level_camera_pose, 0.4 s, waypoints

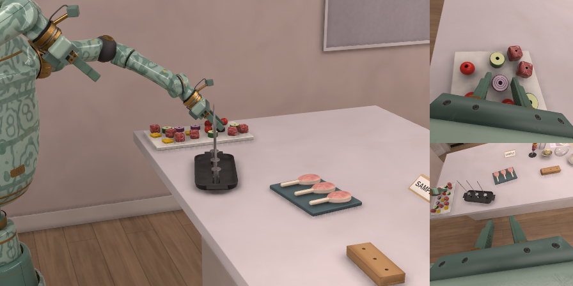R -293 343 1559, 66 70 27, 38 -1 -92, 34. L 12 697 2302, 71 71 2, 2 0 -100, 43. Base. Camera 734, 0 32 95, 100 1 0
R427586640566570527538499408034 L503674825571571502502500400043 B500500500

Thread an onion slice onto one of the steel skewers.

L503677826
